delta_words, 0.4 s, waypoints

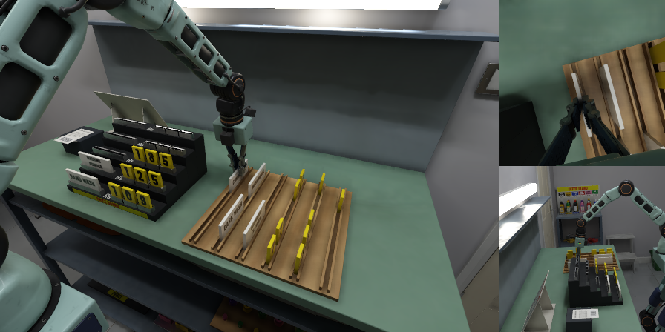R -31 440 679, 8 99 15, 92 -1 -39, 7. Base. Camera 505, 0 53 85, 100 -1 0

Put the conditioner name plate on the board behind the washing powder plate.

R up 6 close 7 B500500500
